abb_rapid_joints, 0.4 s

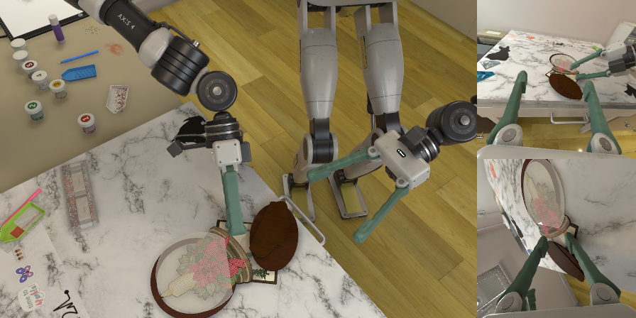R joints 32 73 -31 131 -16 -48 -5, 529 -396 34, 72 5 -69, -69 -5 -72, 38. L joints 89 13 -87 98 -8 -24 -119, 554 -221 110, 35 -87 -34, -93 -38 1, 124. Torso joints 349. Camera 965 -436 801, -61 7 -79, 11 99 0
T_ROB_R: MoveAbsJ [31.9,73.0,-30.9,130.8,-16.2,-48.3,-4.6], vmax, fine, tool0;
T_ROB_R: g_MoveTo 37.8;
T_ROB_L: MoveAbsJ [89.4,12.9,-87.5,97.8,-8.0,-23.9,-118.6], vmax, fine, tool0;
T_ROB_L: g_MoveTo 124.0;
Set_torso [349.2];

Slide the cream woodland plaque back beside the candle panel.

T_ROB_R: MoveAbsJ [25.9,81.2,-29.8,127.9,-8.8,-40.0,-4.4], vmax, fine, tool0;
T_ROB_R: g_MoveTo 39.7;
T_ROB_L: MoveAbsJ [89.4,12.8,-87.5,97.7,-8.1,-23.9,-118.5], vmax, fine, tool0;
